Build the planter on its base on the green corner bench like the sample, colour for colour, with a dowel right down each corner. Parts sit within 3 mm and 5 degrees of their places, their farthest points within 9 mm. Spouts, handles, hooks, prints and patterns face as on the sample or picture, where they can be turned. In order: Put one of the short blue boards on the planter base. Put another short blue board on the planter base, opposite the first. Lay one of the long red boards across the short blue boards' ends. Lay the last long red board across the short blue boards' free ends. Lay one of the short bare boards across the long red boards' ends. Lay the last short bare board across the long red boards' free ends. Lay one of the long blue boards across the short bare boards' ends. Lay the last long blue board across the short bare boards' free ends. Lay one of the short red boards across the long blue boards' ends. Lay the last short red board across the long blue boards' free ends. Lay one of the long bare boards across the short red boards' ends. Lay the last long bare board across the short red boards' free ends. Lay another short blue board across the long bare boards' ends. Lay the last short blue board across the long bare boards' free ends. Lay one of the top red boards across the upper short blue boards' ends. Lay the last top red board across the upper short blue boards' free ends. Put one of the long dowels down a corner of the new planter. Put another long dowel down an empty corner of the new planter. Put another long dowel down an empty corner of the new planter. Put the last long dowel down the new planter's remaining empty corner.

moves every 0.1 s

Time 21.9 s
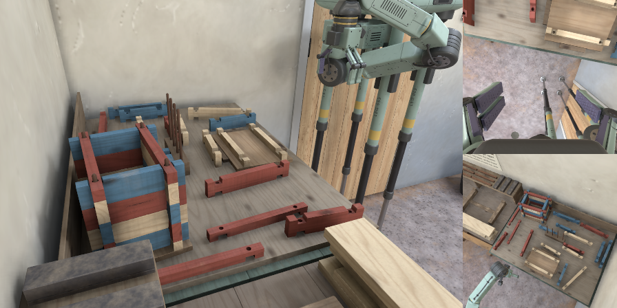C528 R579567494500600500447500585120e658547507

hold
R495502504e500494503
R487506510e497489503
R477511518500501500500e490488498
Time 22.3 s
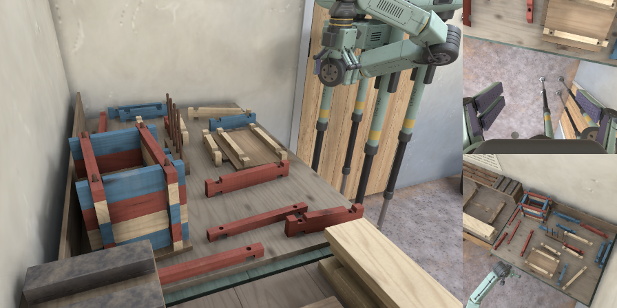C528 R575569497500600500447500585120e658545508

R468516524500502500500e482490491
R463519529500502500500e475492485
R460520531500502500500e469495480
R459520532500503501500e461504473
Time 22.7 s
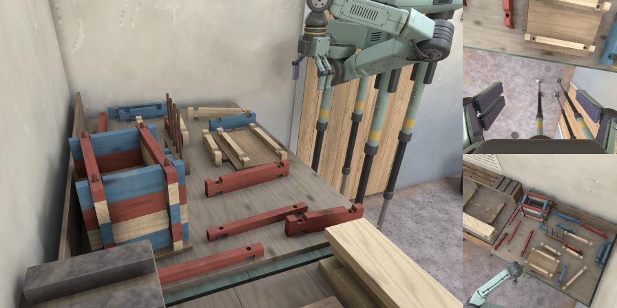C528 R562576507501600500449501586120e648541502

R460520531e457507472
R459520532501502501500e456500478
R459520532501503501500e456491486
R459520532500503501500e450499484
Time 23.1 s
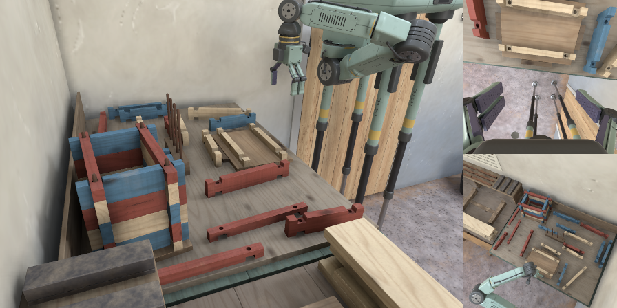C528 R543585521501600500453500588120e629540493

R460520531500502501500e445505484
R460520530500502501500e441513484
R459520531500503501500e439513488
R459521532500503501500
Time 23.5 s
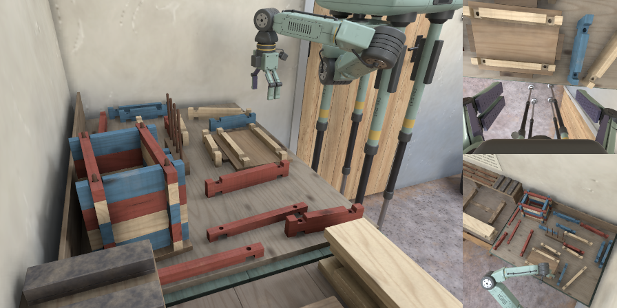C528 R527593534501600500456501590120e605544487

R460522531501502501500e441513498
R461522530500502501500e442518500
R461524530500503501500e444515505
R463524527e452508509
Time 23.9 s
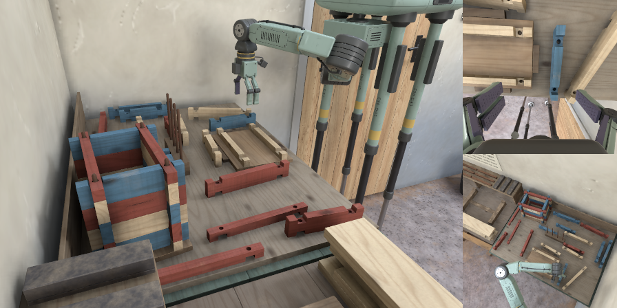C528 R511603546501600500459501591120e581549487

R469523523500502501460e462506510
R478521516501501501460
R486517509501501501460
R493511504500500501460
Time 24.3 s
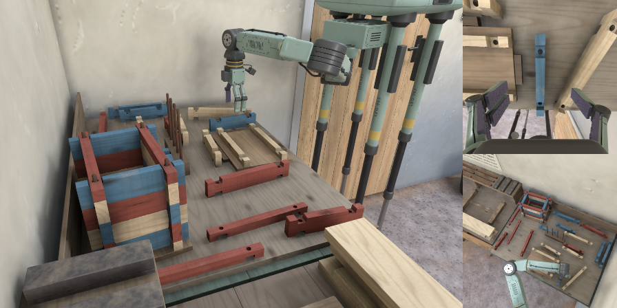C528 R502611552500600500461500592103e569551490

R497505501500500501460
R499501500500500501460
R500500500500500500460
R500500500500500500460
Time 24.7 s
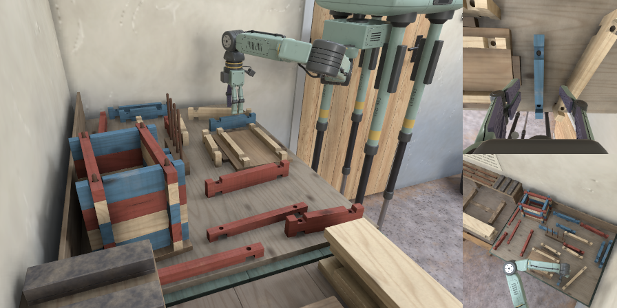C528 R502612553500600500461500592067e568552490

R500500500500500500466
hold
hold
hold
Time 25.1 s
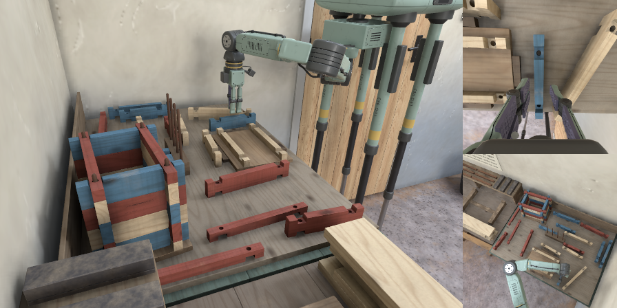C528 R502612553500600500461500592038e568552490

R501507499
R501515498
R501521499
R500521500
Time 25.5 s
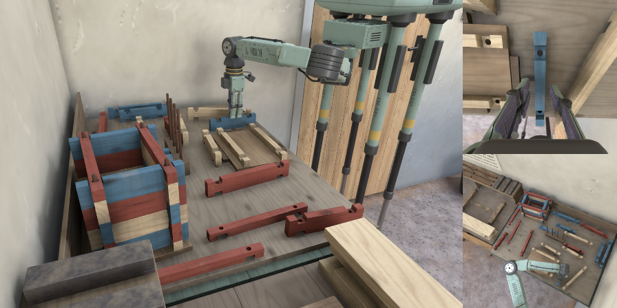C528 R502618552500600500461500592038e568555490

R500516500e499504499
R500511499500500500472
R500506500
hold
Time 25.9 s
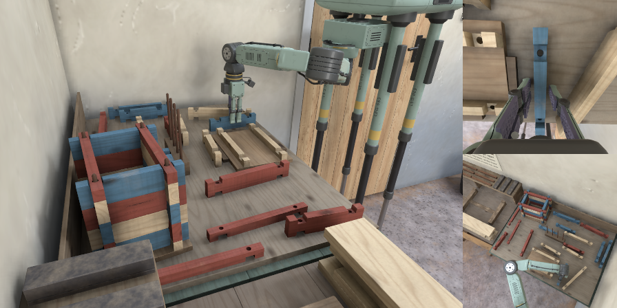C528 R502622552500600500461500592030e567556489

hold
R500500500
hold
hold
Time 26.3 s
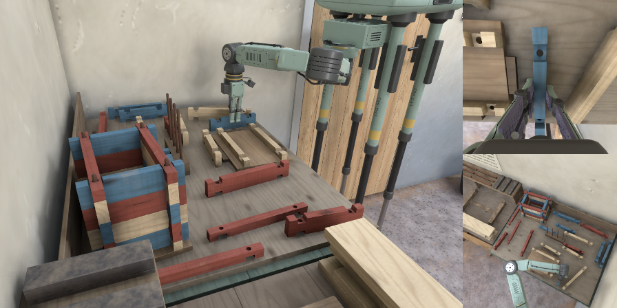C528 R502622552500600500461500592019e567556489

hold
hold
R500491498
R501481495
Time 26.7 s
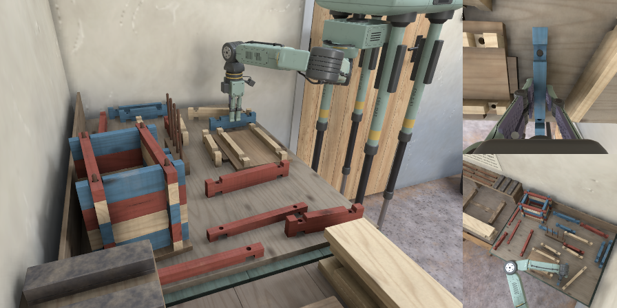C528 R502620552500600500461500592019e567556489

R503474484
R506472472500501500500
R507474463e531493491
R508478460500501500500e531495492
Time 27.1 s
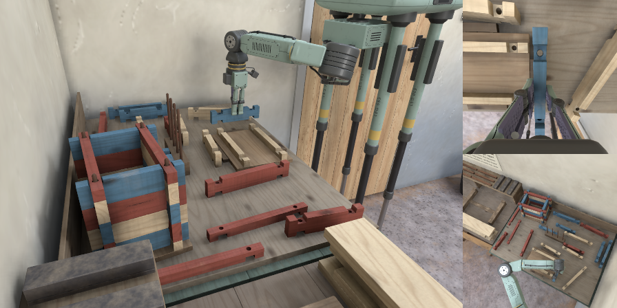C528 R505609540499600500462499592019e576553487

R508485462500501500500e528498493
R507493467
R504503477499501500500
R502509488
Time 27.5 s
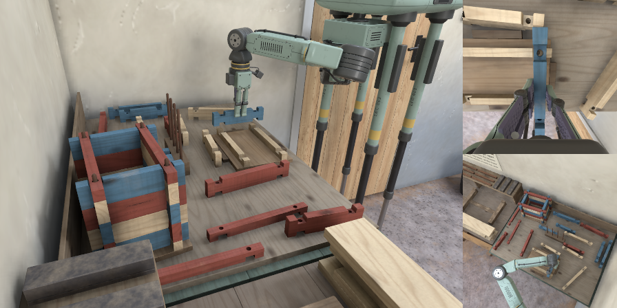C528 R507607528499600500463499593019e586554484

R501508496
hold
hold
hold
R500505500
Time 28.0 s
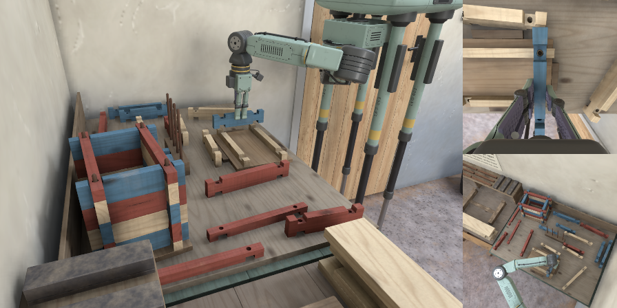C528 R508609528499600500463500593019e587555484

R501511499500500499500
R501515500
R500515500
R500514500
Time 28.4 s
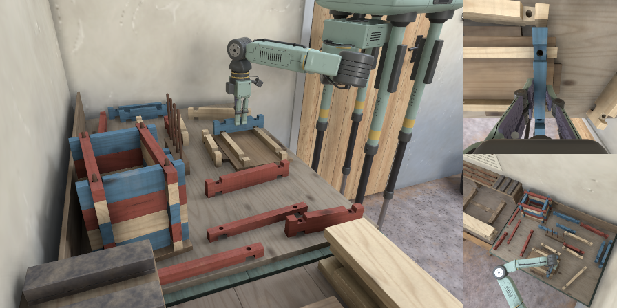C528 R508615527500600500463500593019e586558483

R500512500
R500510500e501503499
R500507500e501500500
R500503500
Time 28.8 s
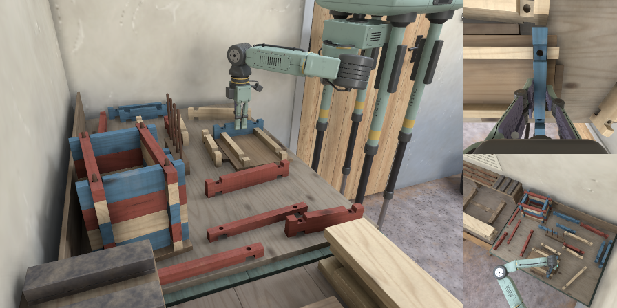C528 R508619528500600500463500593019e586559483

hold
hold
R500501500500500500511
hold
hold
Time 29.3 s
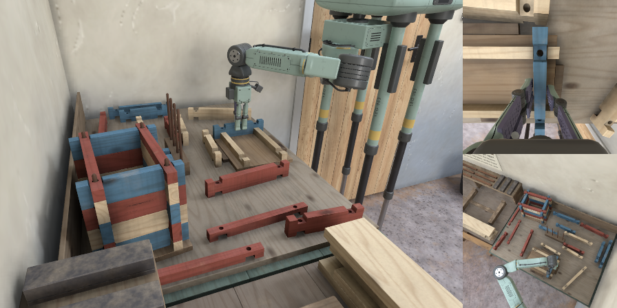C528 R508619528500600500463500593029e586559483

hold
hold
hold
R500494500500500500503
R500484500
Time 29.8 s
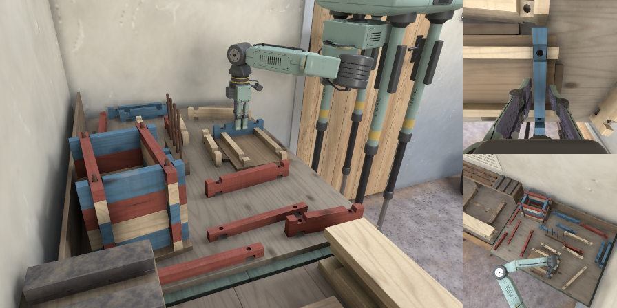C528 R508617528500600500463500593033e586559483

R492477502
R477477506500499500500
R461481510500497500500e462488513
R453488512500496500500e456490516
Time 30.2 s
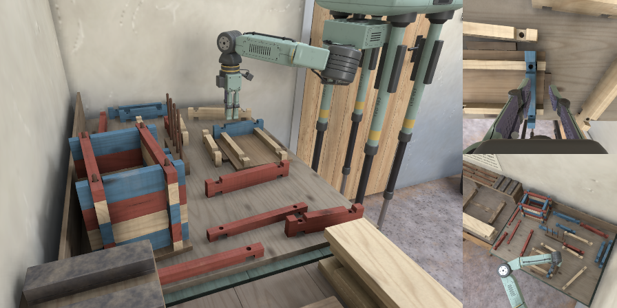C528 R499609530500600500462500592033e578555486

R450493513500496500500e454494519
R448495513500496500500e454498521
R447497513500495501500e454500524
R449498513500495501500e458501525
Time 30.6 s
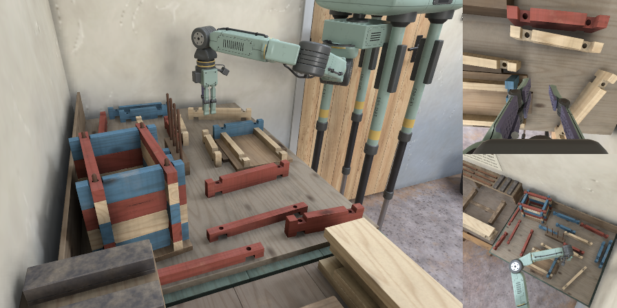C528 R476607535501600500455500589033e559553494

R448499514500496501500e456503529
R447499513499496501500e458503532
R448499513499496501500e459503536
R449499512500496501500
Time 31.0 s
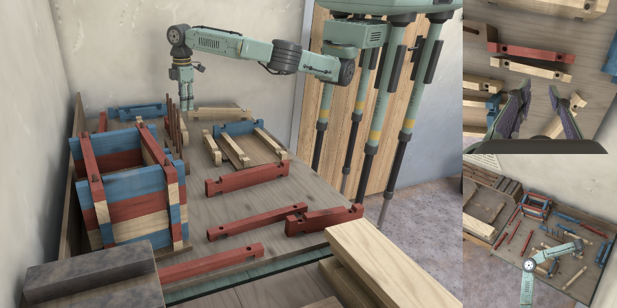C528 R455606540501600500450500587033e541555508

R452499512500496501500
R457500510499496501500
R466500508499497501500
R475500506
